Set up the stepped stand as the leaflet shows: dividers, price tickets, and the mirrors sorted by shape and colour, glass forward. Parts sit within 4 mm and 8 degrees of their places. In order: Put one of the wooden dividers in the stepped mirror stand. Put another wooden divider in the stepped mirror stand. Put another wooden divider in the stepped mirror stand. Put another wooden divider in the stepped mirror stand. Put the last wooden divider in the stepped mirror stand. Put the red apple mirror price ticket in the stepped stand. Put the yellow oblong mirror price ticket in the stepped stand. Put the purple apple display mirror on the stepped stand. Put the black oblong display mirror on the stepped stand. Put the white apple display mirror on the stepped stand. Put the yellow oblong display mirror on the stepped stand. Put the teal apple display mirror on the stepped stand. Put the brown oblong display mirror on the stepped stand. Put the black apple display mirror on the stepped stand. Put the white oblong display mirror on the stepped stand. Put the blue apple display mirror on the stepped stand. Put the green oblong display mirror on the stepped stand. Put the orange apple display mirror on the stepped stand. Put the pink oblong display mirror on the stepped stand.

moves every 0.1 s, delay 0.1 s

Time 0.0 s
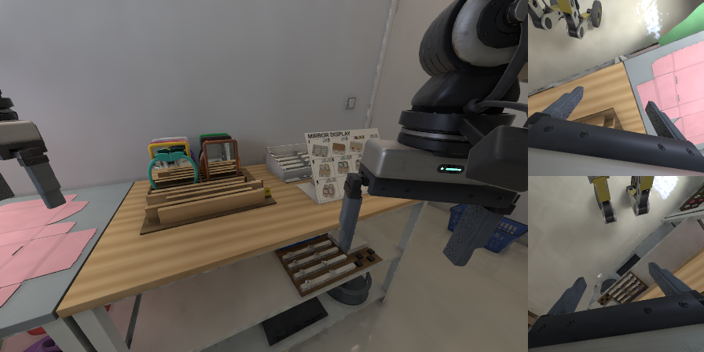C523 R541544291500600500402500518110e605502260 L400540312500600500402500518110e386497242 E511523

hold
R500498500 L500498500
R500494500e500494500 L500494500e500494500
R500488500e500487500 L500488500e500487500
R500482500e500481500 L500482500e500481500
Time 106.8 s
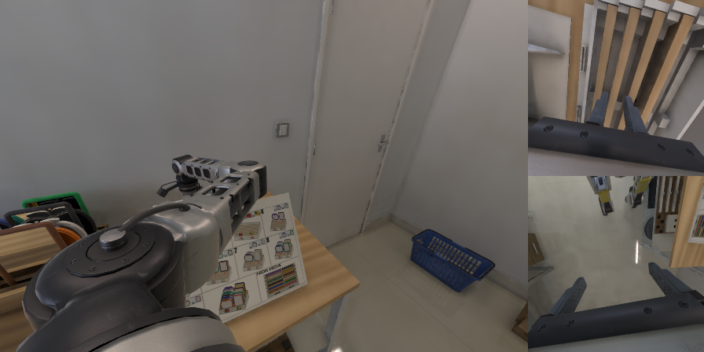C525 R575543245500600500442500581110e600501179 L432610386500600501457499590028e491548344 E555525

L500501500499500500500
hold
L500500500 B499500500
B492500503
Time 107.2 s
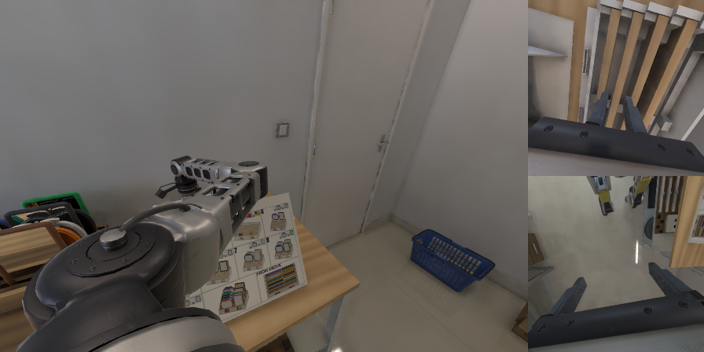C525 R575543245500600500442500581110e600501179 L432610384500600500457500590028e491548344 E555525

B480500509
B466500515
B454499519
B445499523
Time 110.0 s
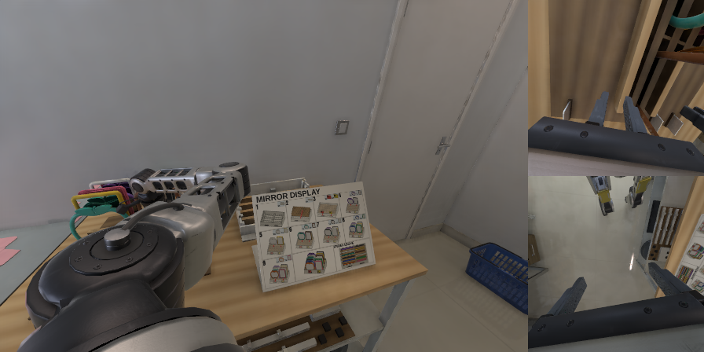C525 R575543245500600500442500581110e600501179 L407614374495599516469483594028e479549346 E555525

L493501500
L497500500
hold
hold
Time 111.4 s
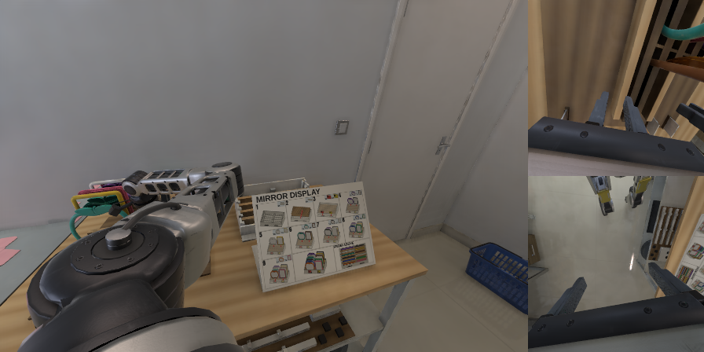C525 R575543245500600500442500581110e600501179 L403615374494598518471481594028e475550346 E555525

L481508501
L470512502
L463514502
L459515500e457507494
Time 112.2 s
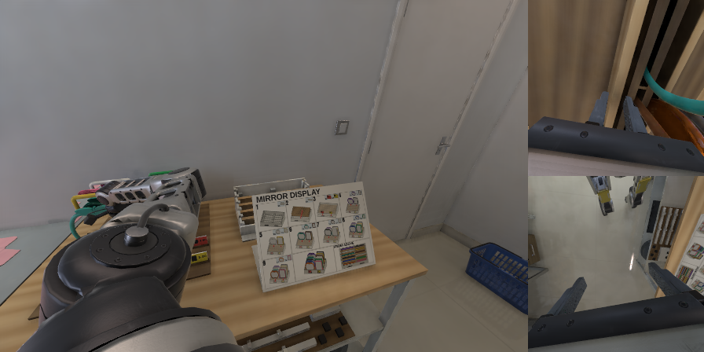C525 R575543245500600500442500581110e600501179 L380624373495598518471482594028e450552343 E555525

L495511501500500500497
L499508501
L500503498500500501496
L501501496
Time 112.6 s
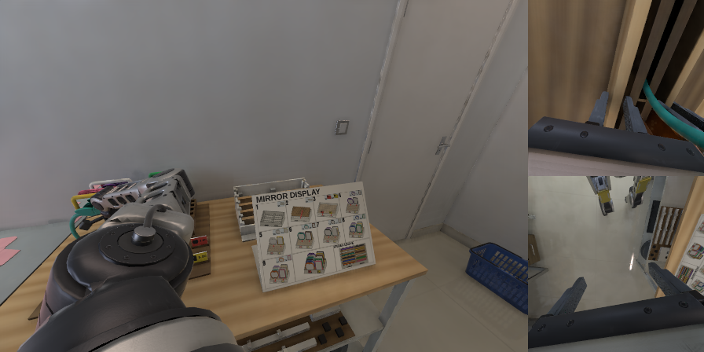C525 R575543245500600500442500581110e600501179 L376628373495598518471482594028e444552341 E555525

L502501496
L502501497
L501502497
hold
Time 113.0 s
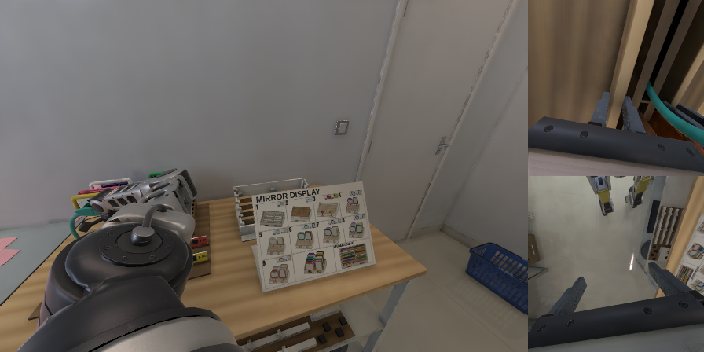C525 R575543245500600500442500581110e600501179 L377629371494598518471481594024e446553342 E555525

L500500499
hold
L501500500500500500476
hold
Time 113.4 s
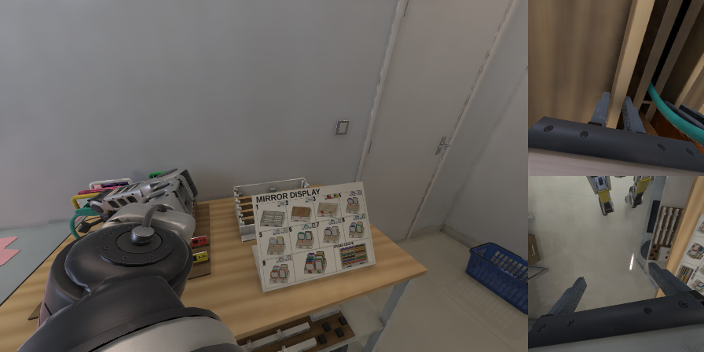C525 R575543245500600500442500581110e600501179 L377629371494598518471481594024e446553342 E555525

hold
hold
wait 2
L501490496499500499500
L503478491497500499500
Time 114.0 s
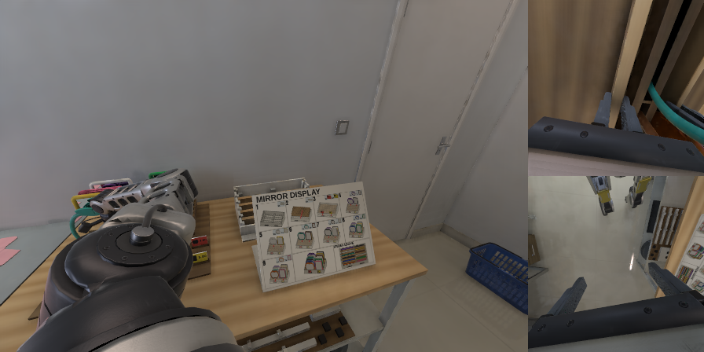C525 R575543245500600500442500581110e600501179 L377629371494598518471481594018e446553342 E555525

L503466486493500498500
L506459484489500497500
L511463486489500497500
L520471489491500497500
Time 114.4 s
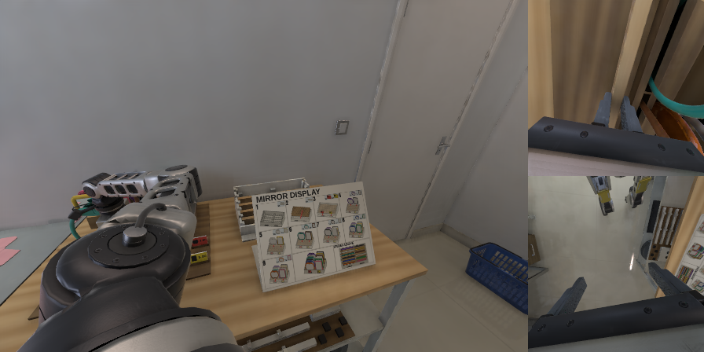C525 R575543245500600500442500581110e600501179 L379614365498600506470493595018e449550343 E555525

L533478493495500498500
L544481495e544507506
L548484497
L544486497
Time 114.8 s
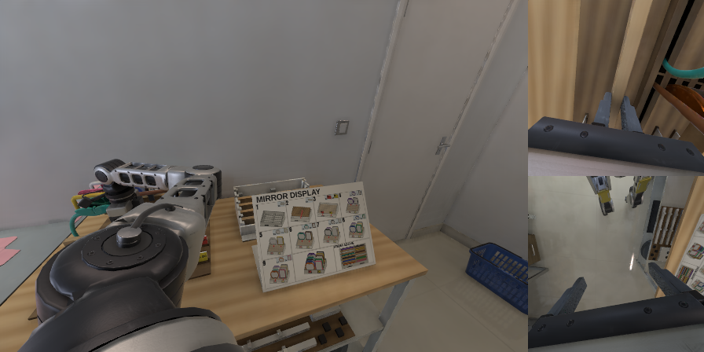C525 R575543245500600500442500581110e600501179 L394605362500600500470500595018e462551346 E555525

L535489498
L526491498
L514495498
hold
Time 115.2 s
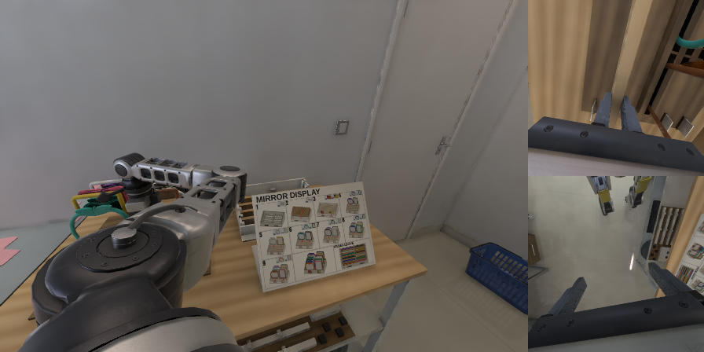C525 R575543245500600500442500581110e600501179 L408601362500600500470500596018e478552346 E555525

hold
hold
B501500500
B507500498
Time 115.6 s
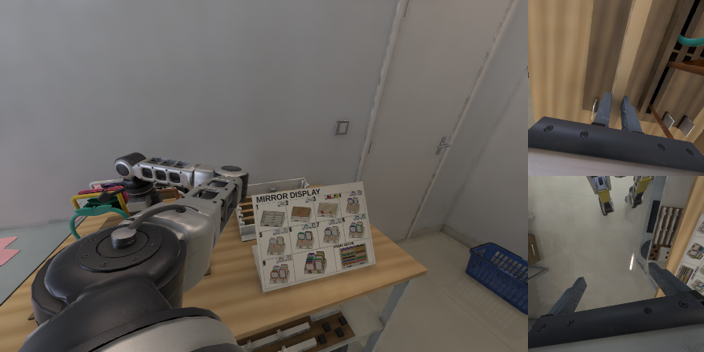C525 R575543245500600500442500581110e600501179 L409601362500600500470500595018e479552346 E555525

B517500494
B530500490
B542499487
B551499484
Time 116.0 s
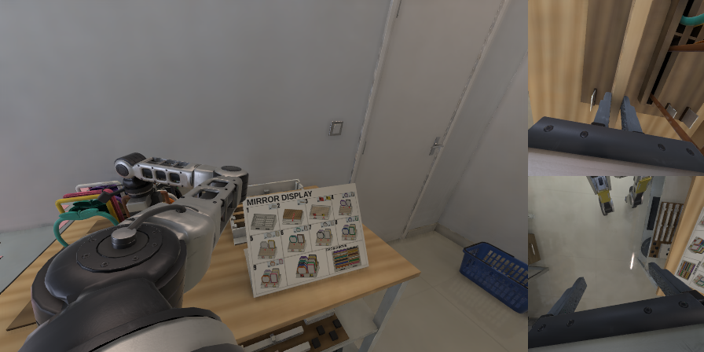C525 R575543245500600500442500581110e599501178 L409601362500600500470500595018e477552344 E555525

B558499481
B563499479
L501499501 B565499479
B564499479
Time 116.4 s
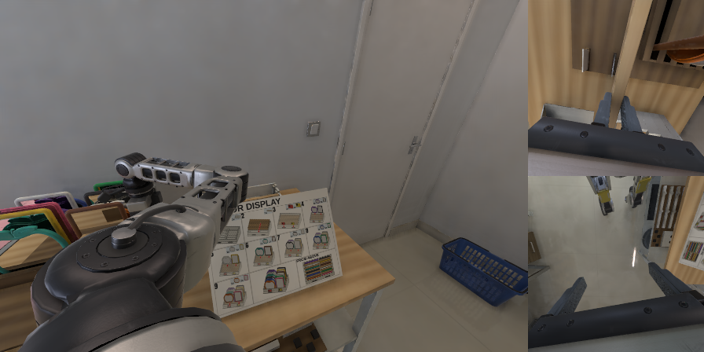C525 R575543245500600500442500581110e598501177 L409601362500600500470500595018e475552343 E555525

B561499480
B556499482
L499499499 B549499485
B539499487
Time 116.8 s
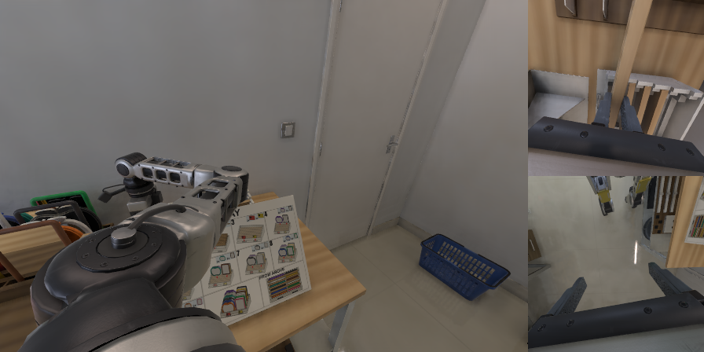C525 R575543245500600500442500581110e598501178 L408601362500600500470500595018e476552344 E555525

B528500491
B515500495
hold
hold
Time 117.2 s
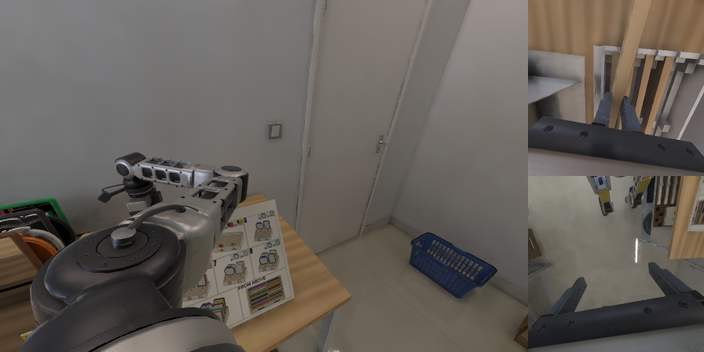C525 R575543245500600500441500581110e600501178 L408601361500600500470500595018e478552345 E555525

hold
hold
hold
hold
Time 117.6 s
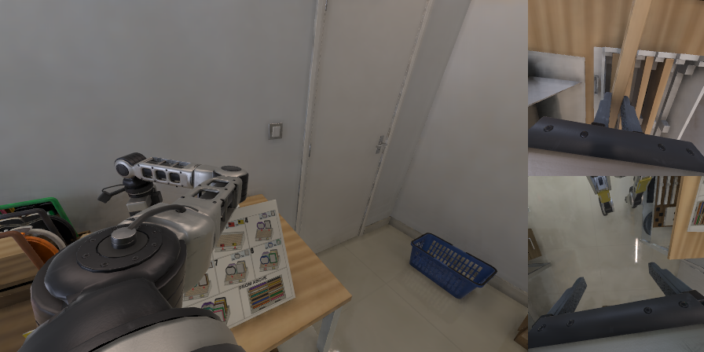C525 R575543245500600500442500581110e600501179 L408601362500600500470500595018e478552346 E555525

hold
L503497509500499500500
L505495520
L508493532500498500500
L510492540500496501500
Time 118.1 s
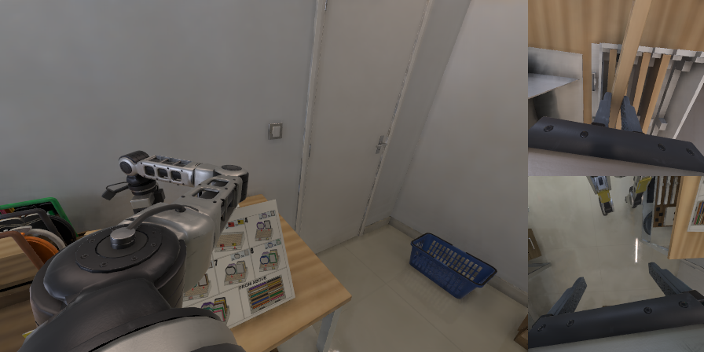C525 R575543245500600500442500581110e600501179 L410600366500600500469500595018e478551346 E555525

L512491545500496501500
L512491547500496500500
L513493548501495500500
L512495546501495501500
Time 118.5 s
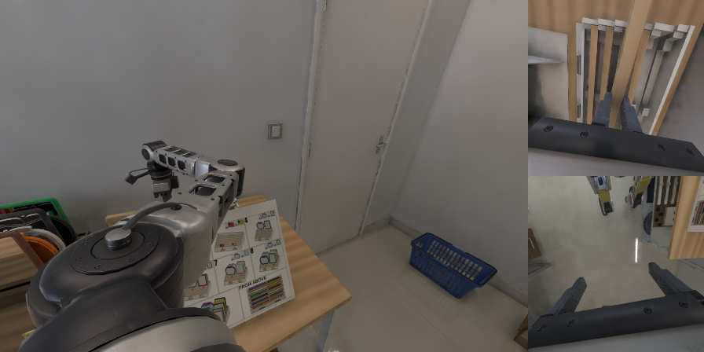C525 R575543245500600500442500581110e600501179 L414597384499600499464501593018e475547347 E555525

L511497540501496500500
L508497533501497500500
L505497524
L504498516
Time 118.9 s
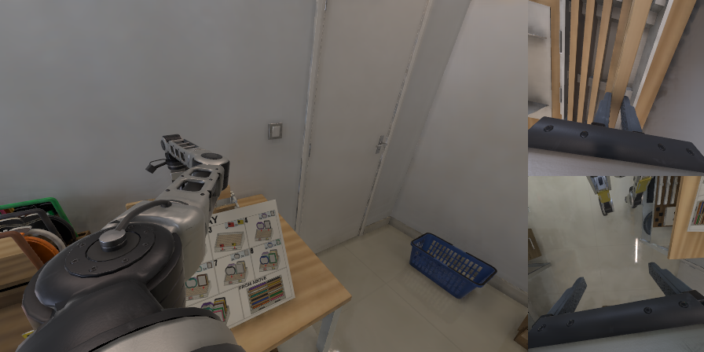C525 R575543245500600500442500581110e600501179 L418595401499600499458500591018e466544347 E555525

L502499508
L500499503500500500500
hold
hold
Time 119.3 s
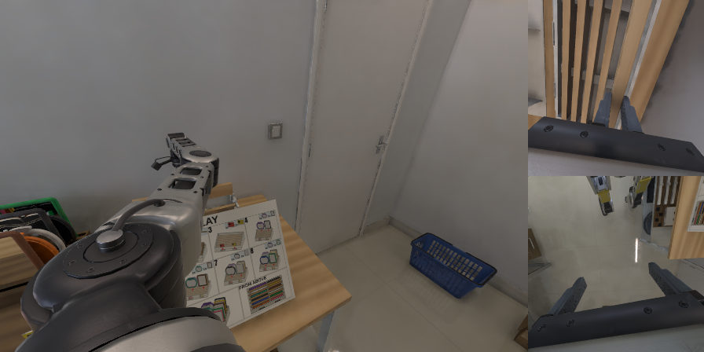C525 R575543245500600500442500581110e600501179 L419595406499600499458500591018e461542346 E555525

hold
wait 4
L499499499
hold
L500499499
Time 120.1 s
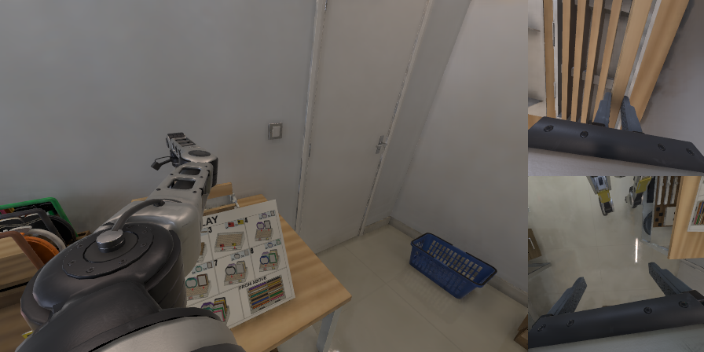C525 R575543245500600500442500581110e600501179 L419595406499600499458500591018e460542346 E555525

hold
hold
L499506500
L499513500
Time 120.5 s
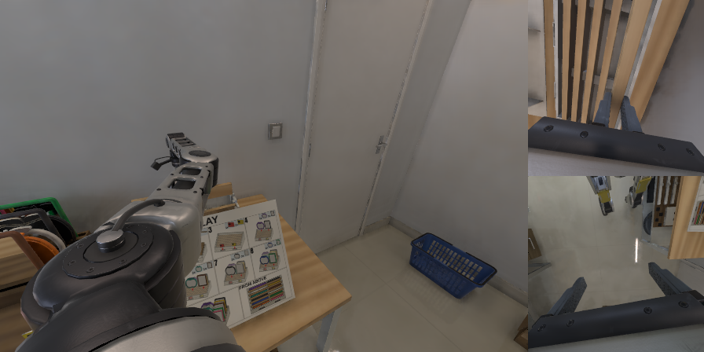C525 R575543245500600500442500581110e600501179 L419595406499600499458500591018e461542346 E555525

L499514500
L500511500
L500508500
L500505500
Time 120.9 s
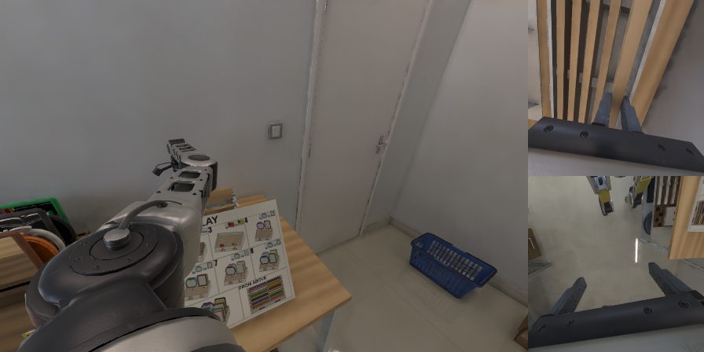C525 R575543245500600500442500581110e600501179 L419601406499600499458500591018e460545346 E555525

L502502502
L503500504
L503499503
hold
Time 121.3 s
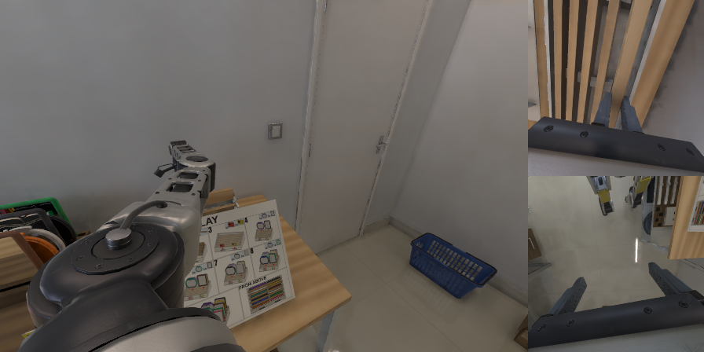C525 R575543245500600500442500581110e600501179 L420602407499600499458500591018e459546346 E555525

hold
hold
L499499500
L499500499
L498501499500500499500
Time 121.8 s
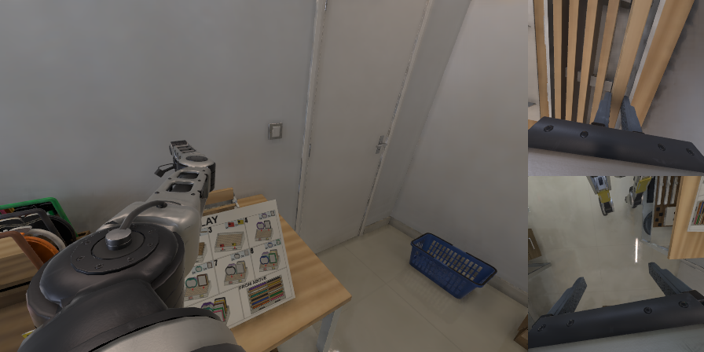C525 R575543245500600500442500581110e600501179 L420602407499600499458500591018e458545346 E555525

L499503499501500499500
L499505499501500499500
L500507500
L500510500
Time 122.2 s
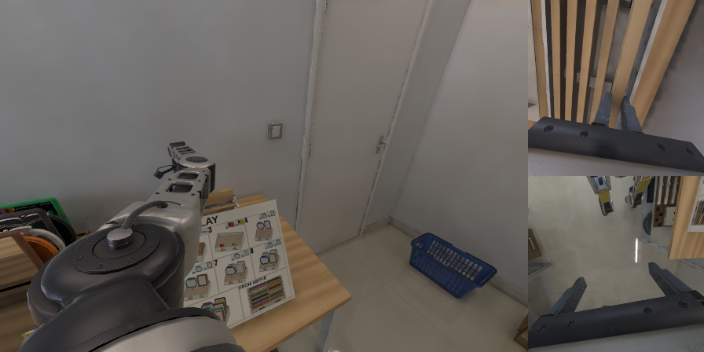C525 R575543245500600500442500581110e600501179 L419604406500600500458500591018e458546346 E555525

L500513499
L500515499
L500515500
L500514500
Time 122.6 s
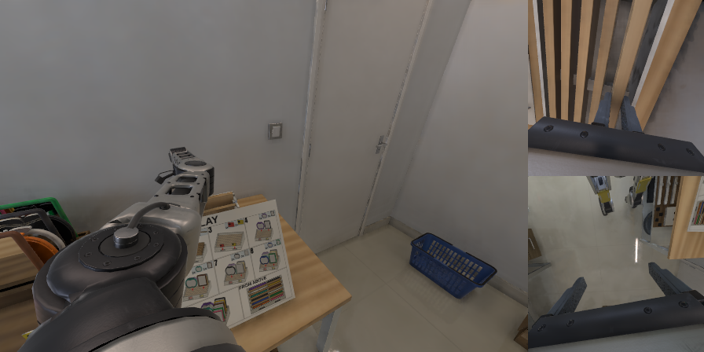C525 R575543245500600500442500581110e600501179 L419610406500600500458500591018e457549345 E555525

L500512500
L500509500
L500506499
hold
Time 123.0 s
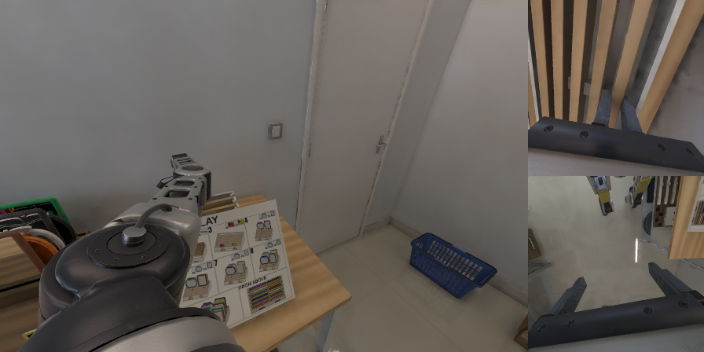C525 R575543245500600500442500581110e600501179 L419615406500600500458500591018e455552344 E555525

L500500500
hold
hold
L500500500500500500510
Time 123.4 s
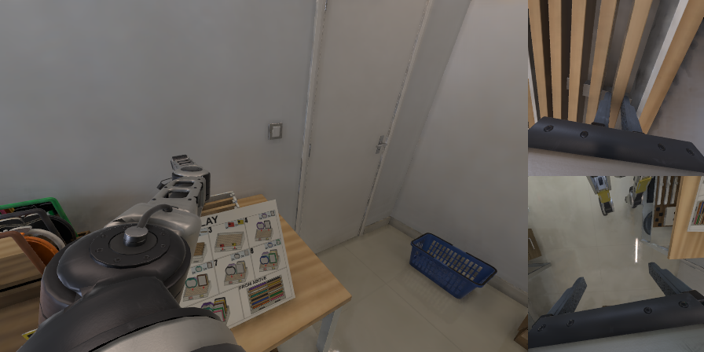C525 R575543245500600500442500581110e600501179 L419616406500600500458500591018e455552344 E555525

hold
hold
hold
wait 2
L500489500
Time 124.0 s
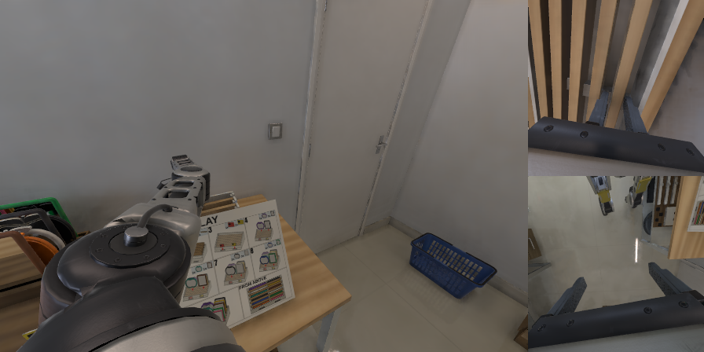C525 R575543245500600500442500581110e600501179 L419616406500600500458500591027e455552344 E555525

L500477500
L499469498
L498469495
L494478487
